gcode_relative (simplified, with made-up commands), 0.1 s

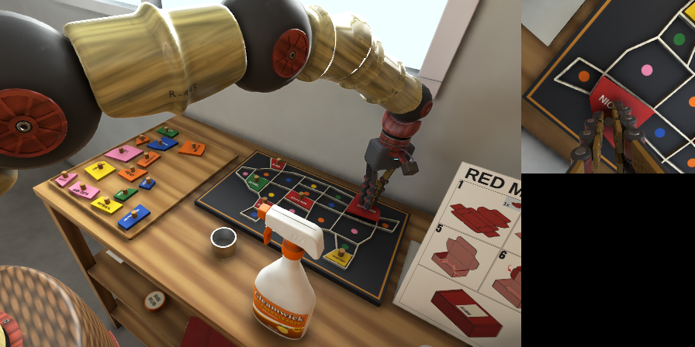R 838 -125 926, 0 0 -100, -85 53 0, 10. Base. Camera 216 -310 1450, 57 54 -63, 72 -69 6

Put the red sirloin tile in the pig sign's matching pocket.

G91 G1 X0.0 Y0.0 Z0.0 A0.0 B0.0 C0.0 S0.2
